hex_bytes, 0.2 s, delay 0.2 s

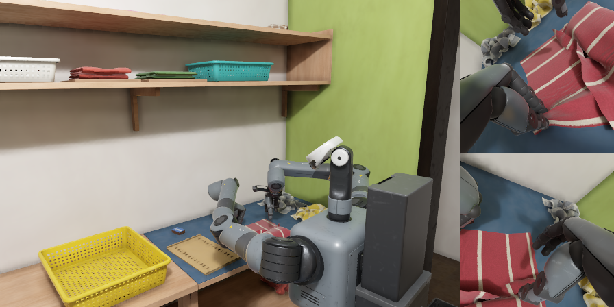R 172 577 1435, 0 100 2, 3 -2 100, 62, tips 17 7 124, 27 85 125, 6 86 125, -16 86 121. L 25 637 1435, -2 100 4, -77 1 -64, 0, tips 16 -31 126, 23 -46 123, 6 -47 125, -13 -48 121. Base. Camera 663, 0 20 98, 100 2 0

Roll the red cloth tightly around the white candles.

8208CE81B80A7FB9947408017F38017FF7D48018007B78017FE7E7800800800800800800800FF6800800800800800800800800800800800800800800800
